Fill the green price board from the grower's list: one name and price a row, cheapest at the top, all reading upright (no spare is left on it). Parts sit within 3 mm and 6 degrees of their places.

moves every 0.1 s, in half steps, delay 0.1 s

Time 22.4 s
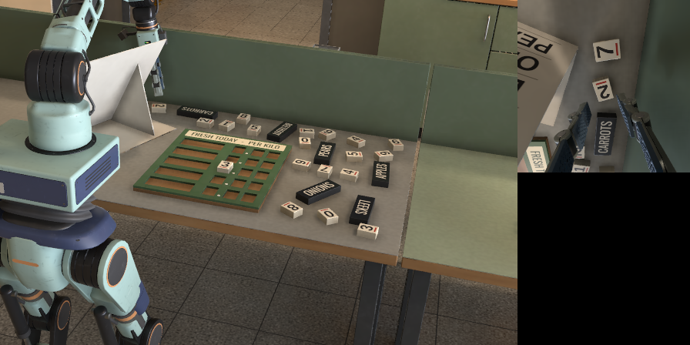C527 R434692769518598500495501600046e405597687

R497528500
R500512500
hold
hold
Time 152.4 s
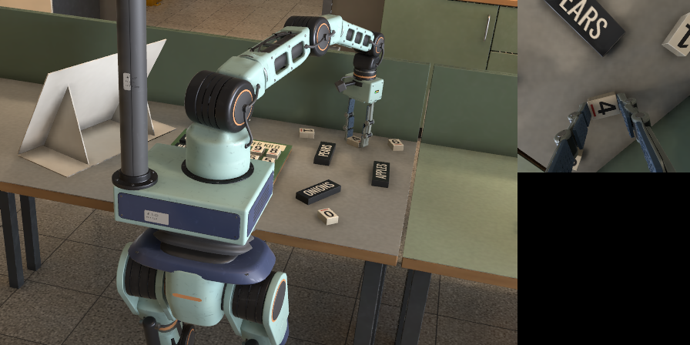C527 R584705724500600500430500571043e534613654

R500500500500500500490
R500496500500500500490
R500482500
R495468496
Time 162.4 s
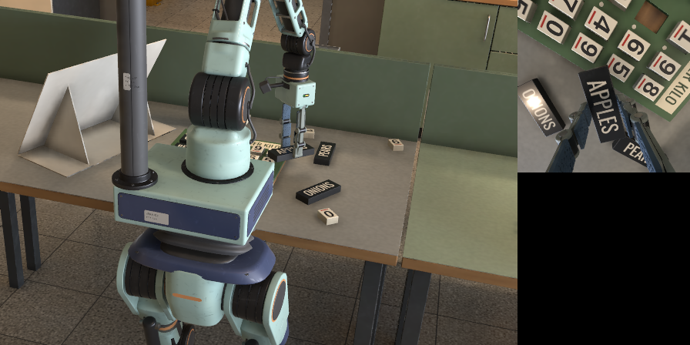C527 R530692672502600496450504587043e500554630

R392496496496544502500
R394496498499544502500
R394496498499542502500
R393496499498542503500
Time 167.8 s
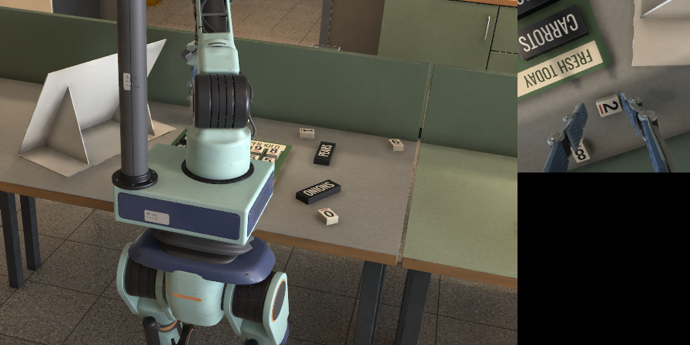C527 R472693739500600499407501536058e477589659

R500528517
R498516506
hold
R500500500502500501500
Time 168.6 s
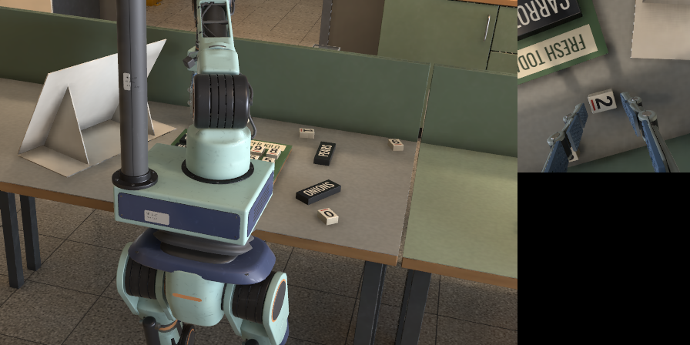C527 R472698745500600500405500531058e478597663

R506528502
R500524500
R498518499
R500510500500500500460
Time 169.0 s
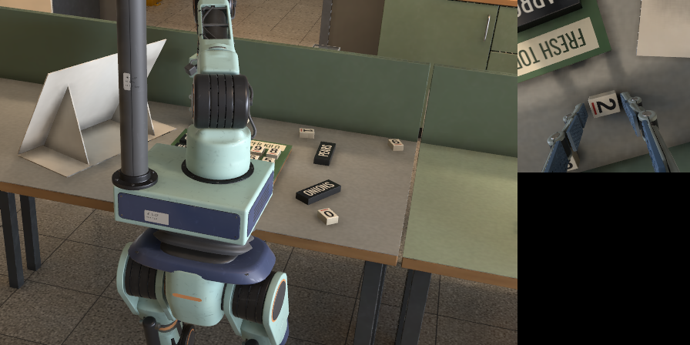C527 R473704745500600500405500531058e478600664

R500504500500500500460
R500502500500500500460
R500500500500500500460
R500500500500500500490
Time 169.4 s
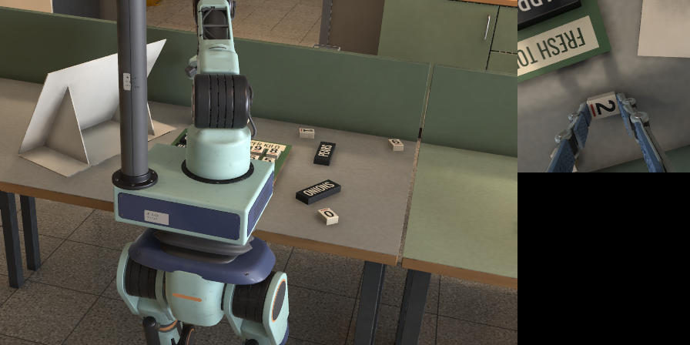C527 R473705745500600500405500531043e478601664

R500500500500500500490
R500498500500500500490
R500484500
R502470497
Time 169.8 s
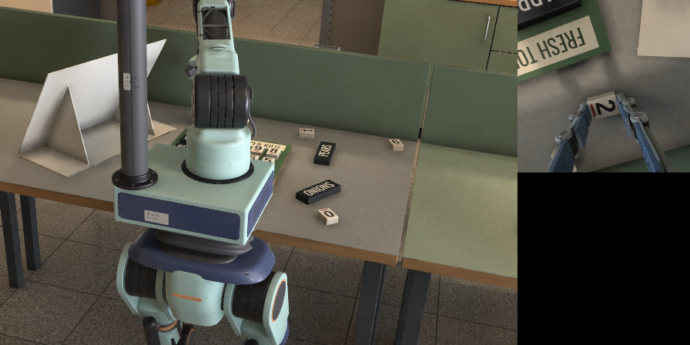C527 R473705745500600500405500531043e478601664

R508460483500504500500
R515460466498510499500
R524462445496528499500
R528466433494548501500
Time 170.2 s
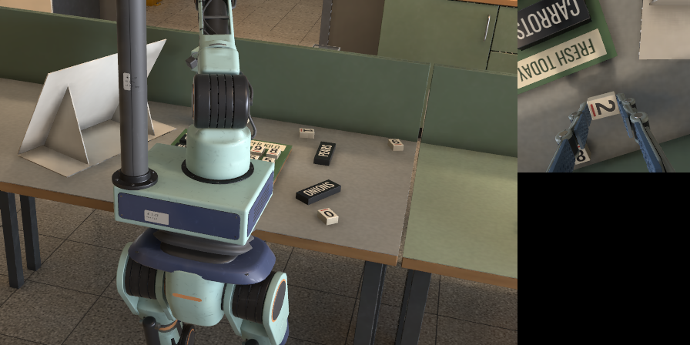C527 R475696739500600500407500537043e479592661

R533472427494558501500
R531478426493560500500
R530486425492560501500
R528490421492562501500
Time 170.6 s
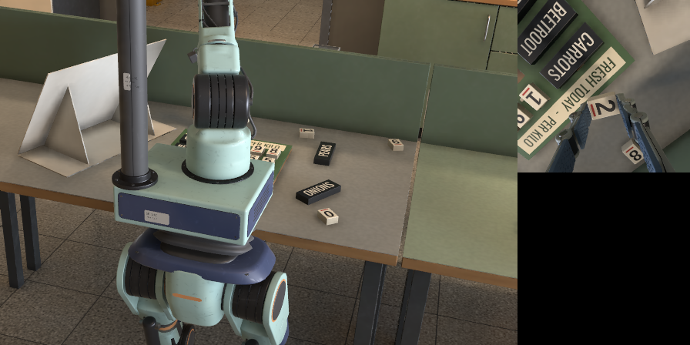C527 R482691723499600497432502573043e479576652

R526494419493562502500
R520498420493560502500
R522498419493560502500
R524498418495560504500
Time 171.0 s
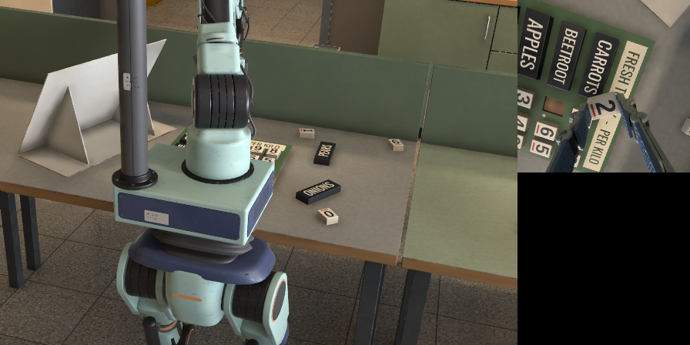C527 R487690705494600494473505596043e480566644

R524500418494560505500
R524504418494558505500
R522512429498544503500
R518522443499526502500
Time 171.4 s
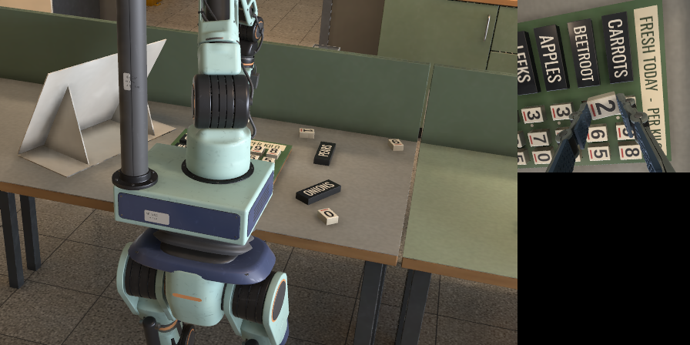C527 R493690688488599495516507598043e482557635

R512528464497512500500e500502503
R505528486
R500518497
R500506500
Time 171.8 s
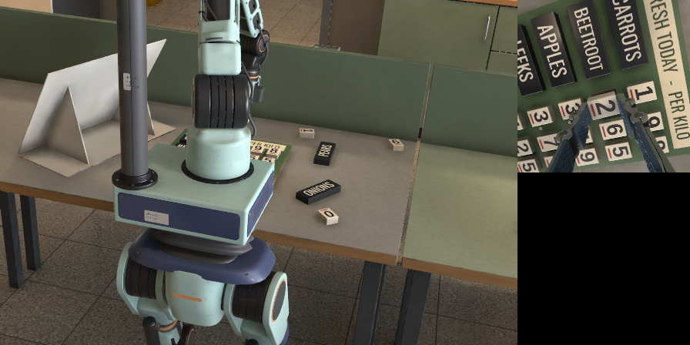C527 R495696681487599495525508597043e483557635

hold
hold
R500512500
R500524500
R500524500
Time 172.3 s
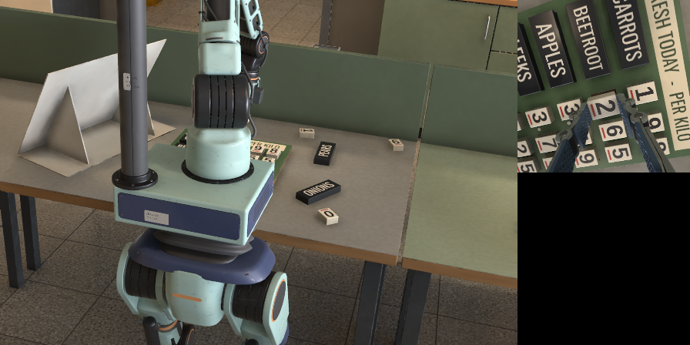C527 R495697681488599495524508597043e483558636

R500514500
R502506501501500498500
R502504501501500496500
R499506502504500488500
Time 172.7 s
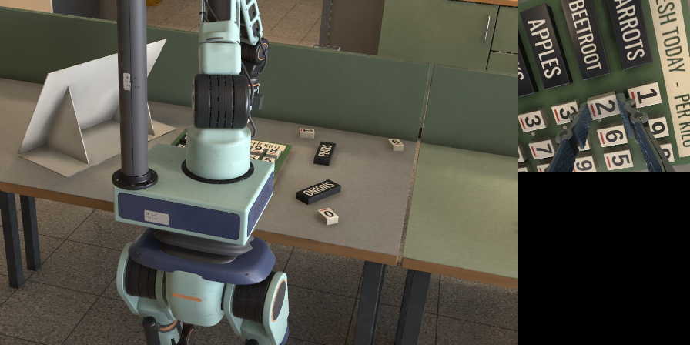C527 R495701681488599495524508597043e483560638

R496506499507500480500
R494506498508500483500
R496504499504500491500
hold
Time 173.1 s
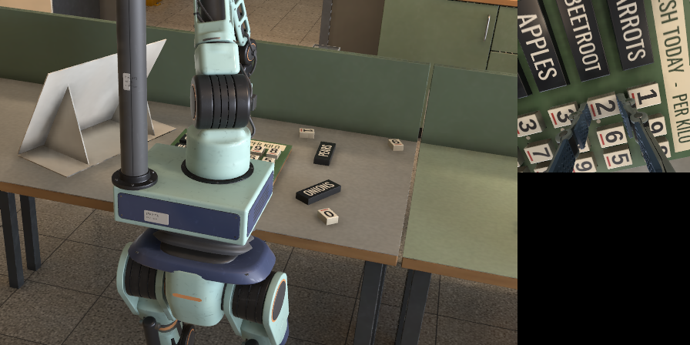C527 R494702681499600499525501597043e477559637

R500502500
hold
hold
R500502500500500500510
R500502500500500500506
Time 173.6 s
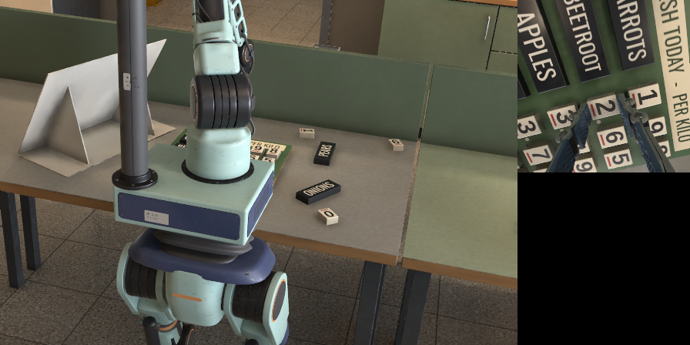C527 R494702681500600500525500597043e476559637

hold
hold
R500492500
R500478500
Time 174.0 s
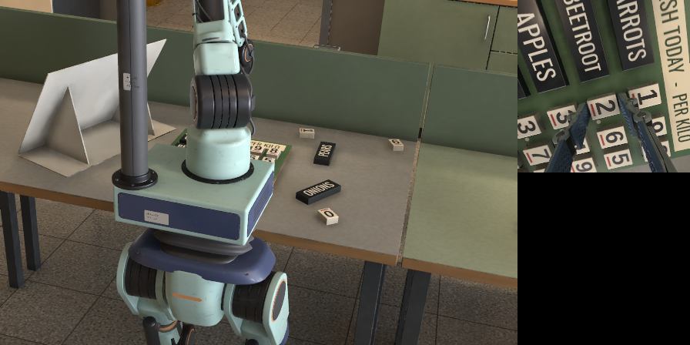C527 R494702681500600500525500597049e476559637

R510464503500498500509
R530460507501494498500
R549462515500480497500
R566470520498458496500
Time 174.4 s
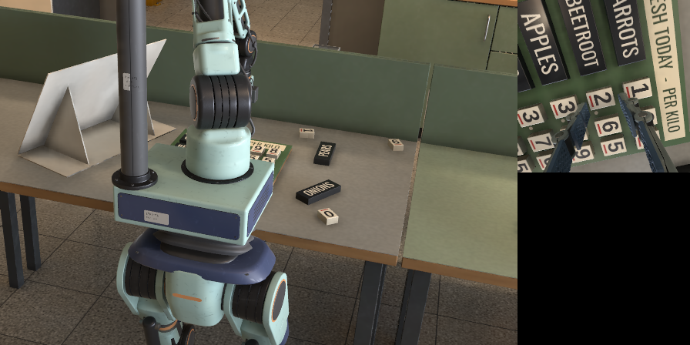C527 R496697681500600500524500597051e476556633

R577478524499444494500
R580484523500438493500
R579488522502438491500
R577490524503438492500
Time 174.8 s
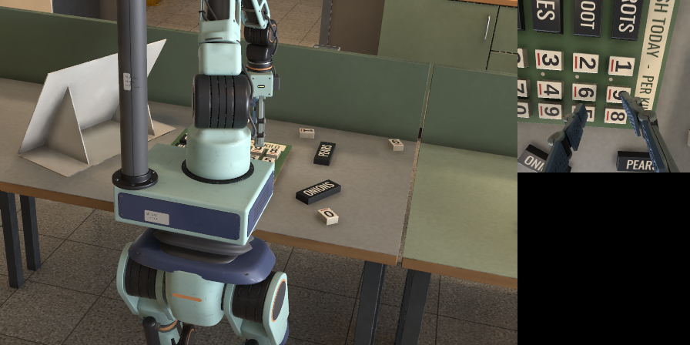C527 R511691686503600500491500600058e485555633

R579494525503438492500
R579500525503438492500
R579504525505436494500
R580506523506438495500
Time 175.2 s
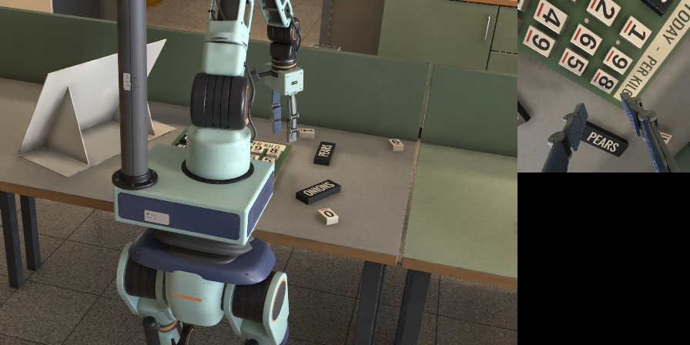C527 R530689692508600505441500581058e496556634

R580506523506438495500
R577508524506436495500
R573514523507446498500
R567522521506460499500
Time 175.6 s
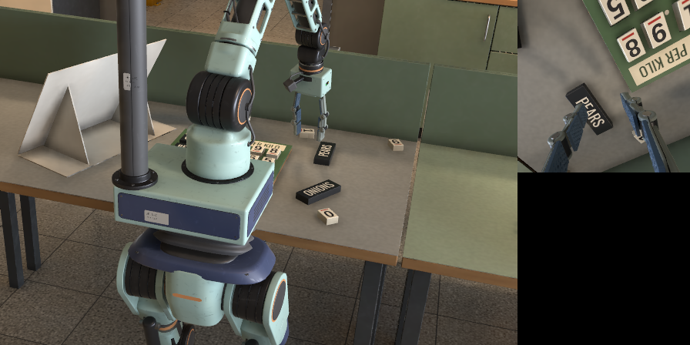C527 R547691697506599513410500543058e512560633

R549528515504476498500
R524530508
R508524503501498498500
R502512501
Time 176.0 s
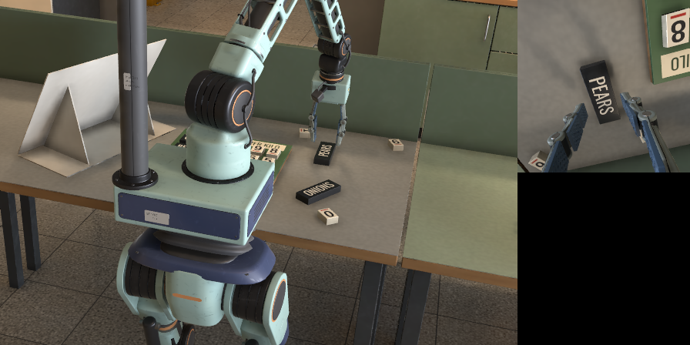C527 R558696700504599516403500524058e524566634

hold
hold
hold
R500512497
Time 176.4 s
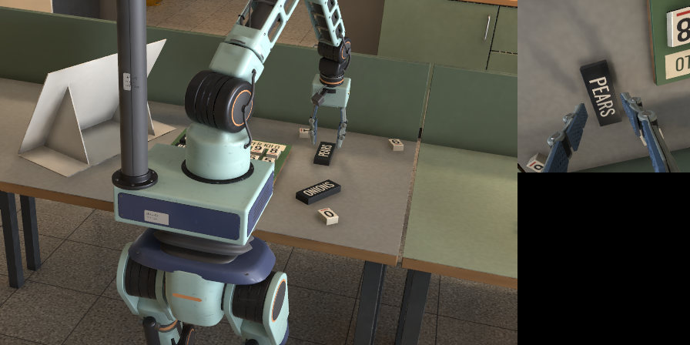C527 R558698701504598517403500524058e524567635

R500522497
R500528500
R500526500
R500518500
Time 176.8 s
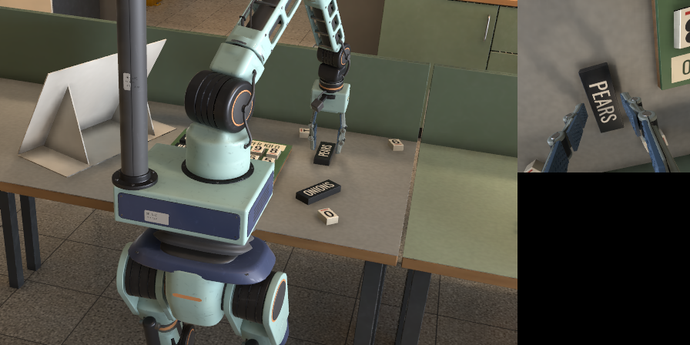C527 R558703700504599517403500524058e525569636

R500508500500500500460
R500504500500500500460
R500502500500500500460
R500500500500500500460
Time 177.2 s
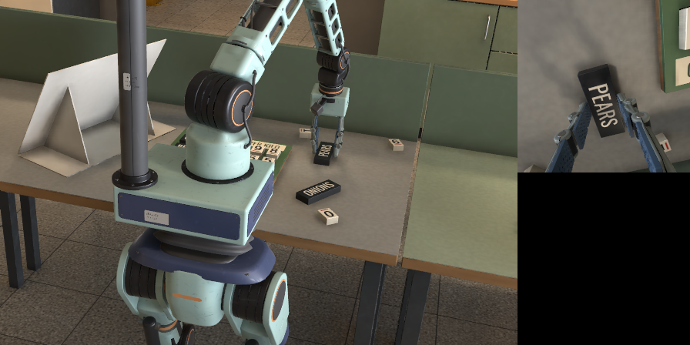C527 R558704700504598517403500524043e526571637

R500500500500500500490
R500500500500500500490
R500498500500500500490
R500484500
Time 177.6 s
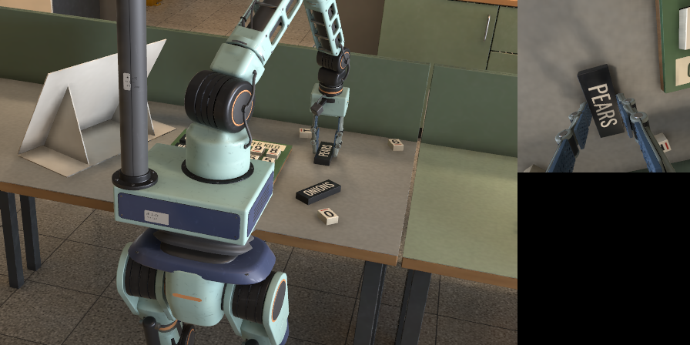C527 R558704700504598517403500524043e526571637

R497468498
R481460488500502500500
R461462478500506500500
R438468466500518500500
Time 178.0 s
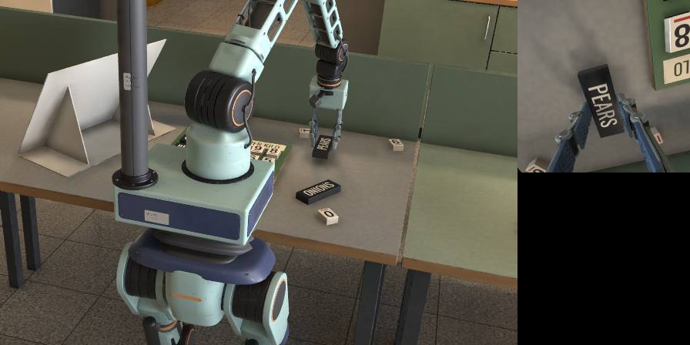C527 R556698699505598517403500525043e523567635

R421476455498532499500
R411484448496542499500
R409488448496548499500
R409492448496550499500
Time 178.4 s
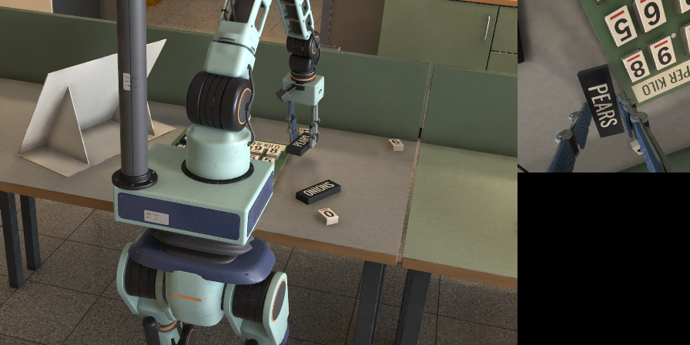C527 R538693689509598515413501549043e508557631

R407492447496550499500
R407494450496548499500
R406496449497548500500
R407496447497546500500
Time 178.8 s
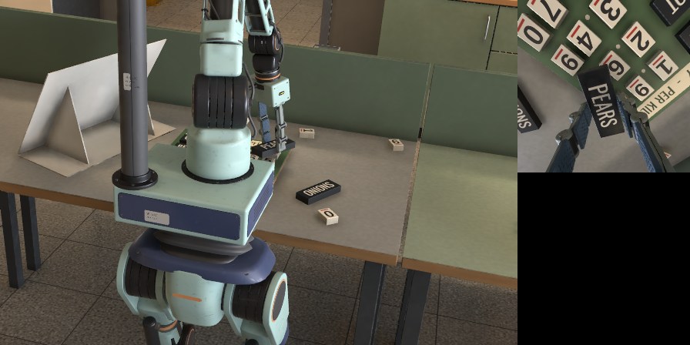C527 R518691677515599508437503578043e487551627

R407496447497546500500
R406498449494546501500
R404498448496548502500
R406496449497546500500
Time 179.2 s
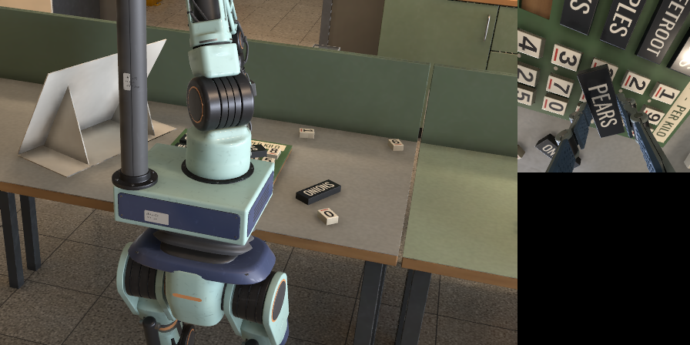C527 R500691667516599502464504593043e471549620

R404496448497546500500
R404498448496546502500
R407500450498542503500
R407502447498540503500
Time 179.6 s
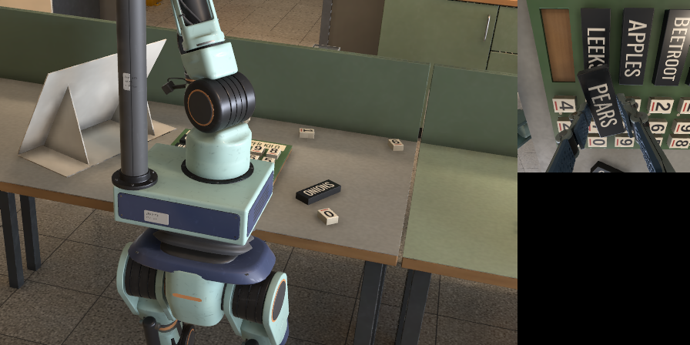C527 R477690654516599494502506600043e459548611

R411506448498536503500
R424510458498522503500
R438516466498512503500
R463522479
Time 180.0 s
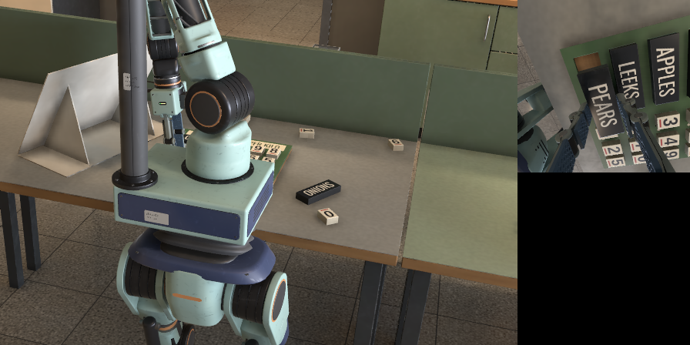C527 R459692644513599489524507597043e452548604

R483524492
R496516499
hold
hold
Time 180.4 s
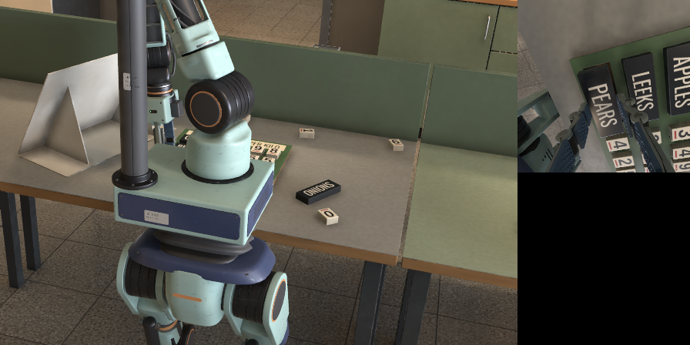C527 R455696642512599489525508597043e448551606

hold
R500512500500500497500
R502522501
R502522501498500499500
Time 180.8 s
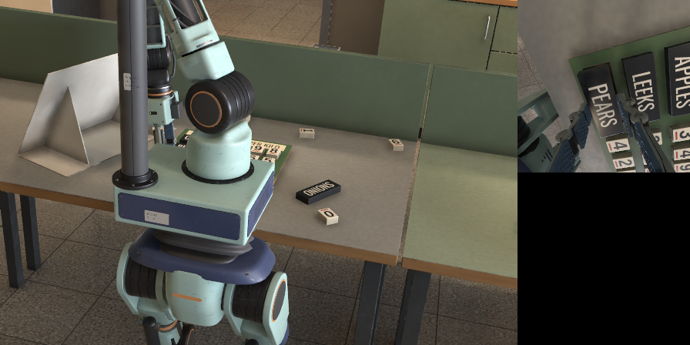C527 R455697642512599489525508597043e447551606

R502514501
R504508501500500500500
R503504502504500498500
R501504498506500495500
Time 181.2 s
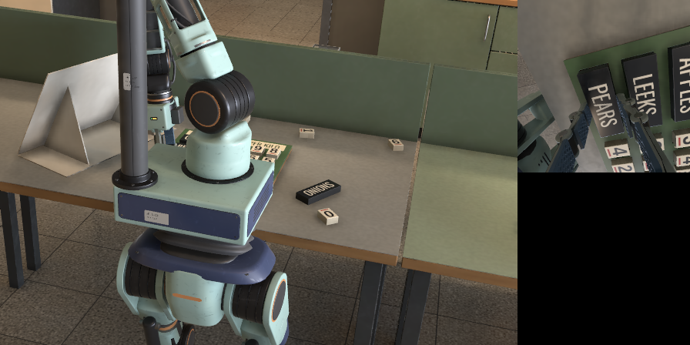C527 R456700642513598488525508596043e445554610

R498506496510500493500
R498508496509500494500
R498506499505500496500
hold
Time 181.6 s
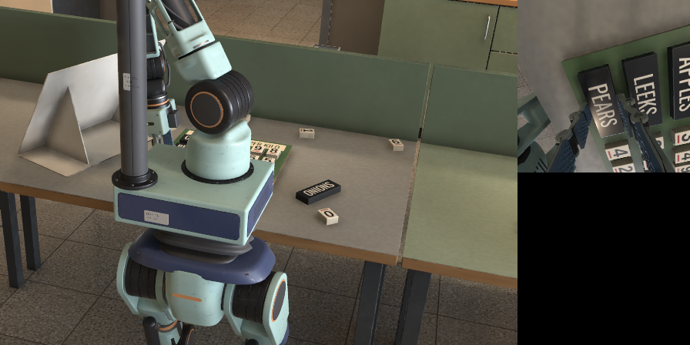C527 R456702642517598495525501597043e442554606

hold
R500502500500500500510
R500502500500500500506
hold
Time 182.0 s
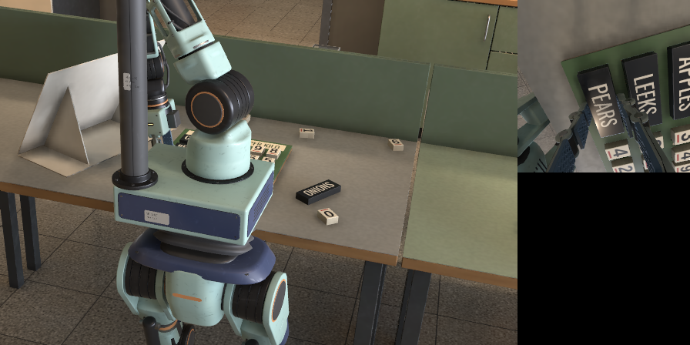C527 R456702642518598495525500597045e441555606

hold
R498498499
R498486499
R500472500
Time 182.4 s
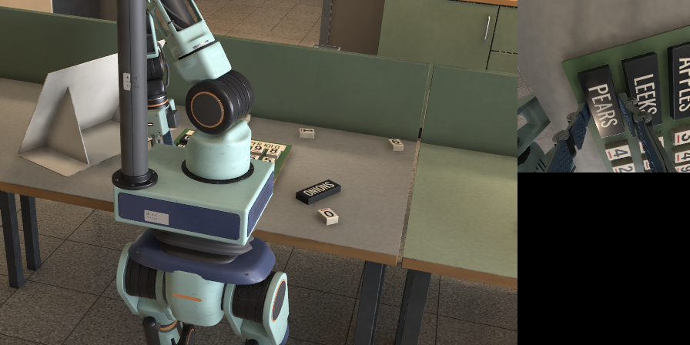C527 R456702642518598495525501597049e441555606

R501478498e520484490
Re526488509
Re530492520
Re532492521
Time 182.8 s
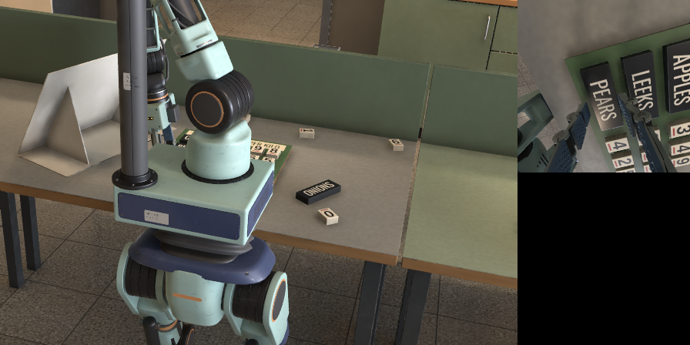C527 R456698641518598495525500597049e445551604

R500500500500500500540e528492519
R500480497500500500540e534484498
R502450494500500500540
R506420485500500500540
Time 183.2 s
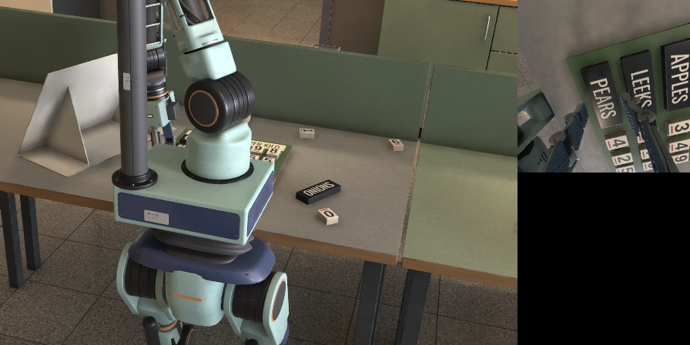C527 R456695641518598495525500597062e452549607

R508404479500500500540
R509400474500500500540
R509402474498500499540
R510416477498500499529
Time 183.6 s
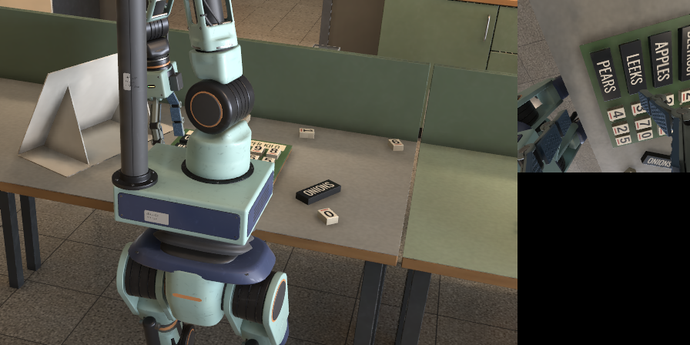C527 R457677637517598496525499597110e471539592

R508438483
R504462488
R501486496497500498500
hold
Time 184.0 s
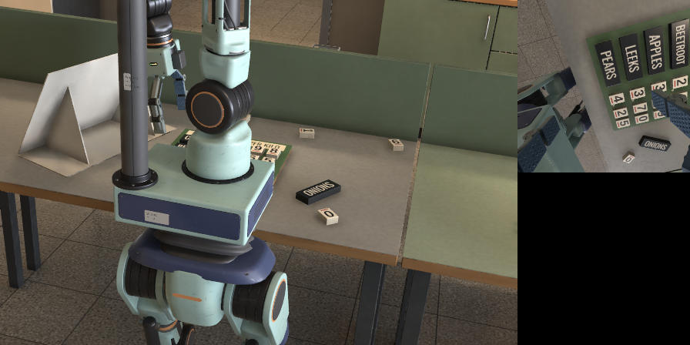C527 R459662633518598496525499597138e487537583

hold
hold
hold
R500500500
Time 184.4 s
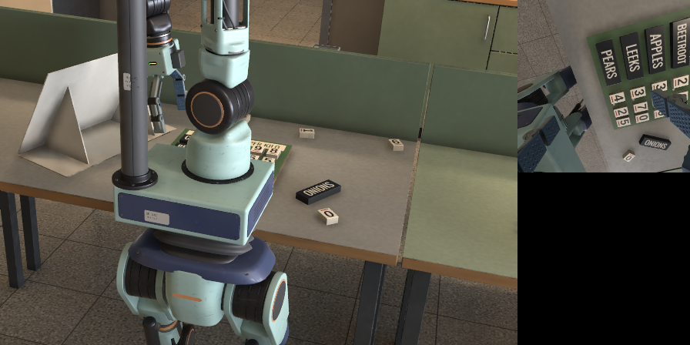C527 R459662634518598495525500597138e487537583

hold
hold
hold
hold
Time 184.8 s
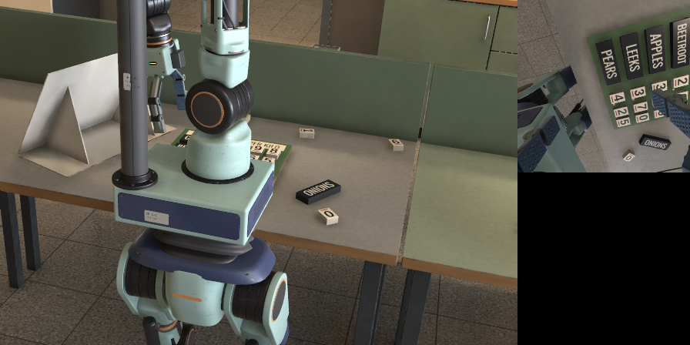C527 R459662634518598495525500597138e487537583

hold
hold
hold
hold
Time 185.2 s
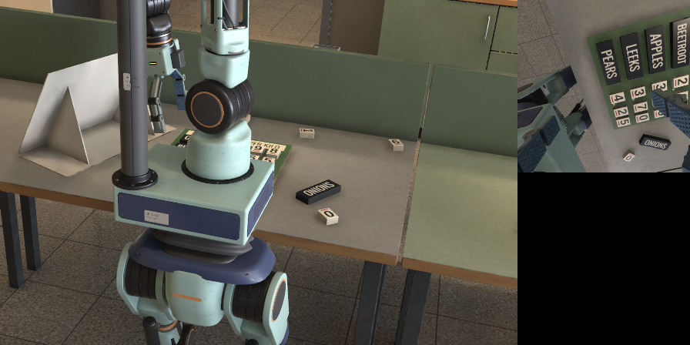C527 R459662634518598495525500597138e487537583

done
